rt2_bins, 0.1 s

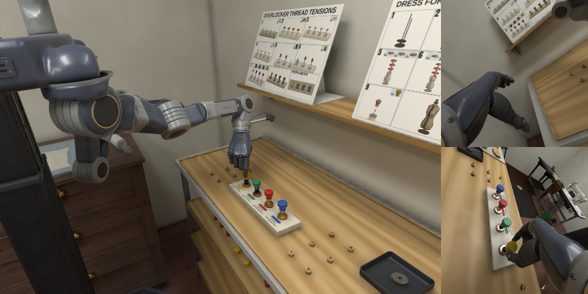R 522 -39 89, 0 0 -100, -58 -81 0, 13, tips 15 28 124, 15 66 125, 7 45 62, -10 43 56, -22 42 51. L 399 352 201, 50 0 -87, -87 0 -50, 96, tips 15 12 123, 21 -106 124, 4 -106 125, -13 -107 122, -28 -104 102. Base. Camera 93 -819 589, 36 84 -41, 90 -43 -8

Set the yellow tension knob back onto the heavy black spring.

0 128 128 128 127 128 135 216 128 127 128 128 129 128 128 128 128 128 128 128 128 128 128 128 128 128 128 128 128 0 128 128 128 128 128 128 128 128 128 128 128 128 128 128 128 128 128 128
